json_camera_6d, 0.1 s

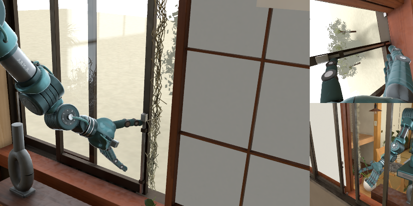R -87 127 1120, 68 36 64, -45 89 -2, 126, tips 0 -74 145, 35 74 147, 12 74 147, -12 74 147, -35 74 147. Camera 1416, 5 -95 -32
{"arm": {"position": [-0.087, 0.127, 1.120], "rotation": [0.583, 0.272, -0.766, -0.449, 0.893, -0.024], "gripper": 0.126, "thumb": [0.000, -0.074, 0.145], "index": [0.035, 0.074, 0.147], "middle": [0.012, 0.074, 0.147], "ring": [-0.012, 0.074, 0.147], "little": [-0.035, 0.074, 0.147]}}

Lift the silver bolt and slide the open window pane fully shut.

{"arm": {"position": [-0.084, 0.117, 1.115], "rotation": [0.578, 0.278, -0.768, -0.453, 0.891, -0.018], "gripper": 0.126, "thumb": [0.000, -0.076, 0.145], "index": [0.035, 0.074, 0.147], "middle": [0.012, 0.074, 0.147], "ring": [-0.012, 0.074, 0.147], "little": [-0.035, 0.074, 0.147]}}
